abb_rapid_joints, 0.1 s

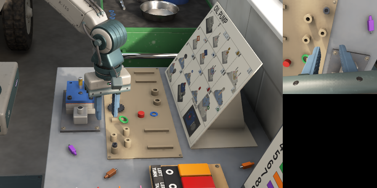R joints 37 27 -1 90 0 64 35, 480 -330 83, -1 0 -100, -96 -28 1, 34. Torso joints 421. Base. Camera 431 -1311 766, 12 84 -53, 99 -11 5
MoveAbsJ [37.2,26.9,-1.1,89.7,0.2,63.8,35.3], vmax, fine, tool0;
g_MoveTo 34.0;
Set_torso [421.1];
Set_base [0.0,0.0,0.0];

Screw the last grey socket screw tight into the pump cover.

MoveAbsJ [42.4,30.7,3.7,83.6,-2.3,66.1,9.8], vmax, fine, tool0;
